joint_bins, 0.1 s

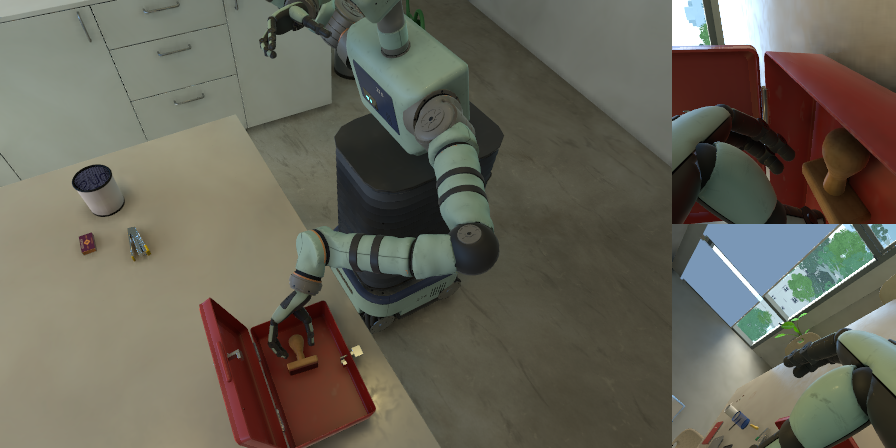R joints 137 53 -64 124 -152 65 -21, 400 134 505, 3 100 -3, 100 -3 -2, 81, tips 13 -10 103, 18 89 104, 3 90 105. L joints 69 85 -65 114 54 -92 69, 577 434 56, 6 70 -71, -100 9 1, 43, tips 13 -10 104, 18 -66 105, 3 -65 105. Torso joints 123. Camera 677 796 907, -29 -55 -78, -89 47 0

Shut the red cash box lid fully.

128 128 128 128 128 128 128 255 128 128 128 128 128 128 128 128 128 132 132 132 131 137 124 125 213 128 128 128 128 128 128 128 126 128 128
